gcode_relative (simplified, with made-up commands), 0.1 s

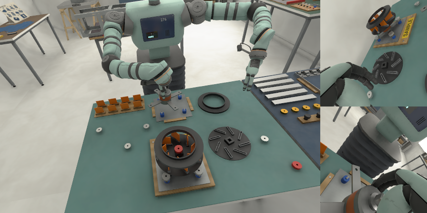R 450 -31 139, 0 0 -100, -96 29 0, 50, tips 13 6 105, 20 68 105, 5 69 106. L 531 332 172, -1 0 -100, -86 51 0, 48, tips 12 -9 104, 20 -69 105, 5 -69 106. Base. Camera 1098 -89 644, -74 3 -67, 13 99 -10

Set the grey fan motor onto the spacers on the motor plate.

T1 G91 G1 X-8.1 Y7.2 Z-6.1 A-0.1 B0.0 C4.0 S35.2
T2 G91 G1 X0.0 Y0.0 Z0.0 A0.0 B0.0 C0.0 S47.8
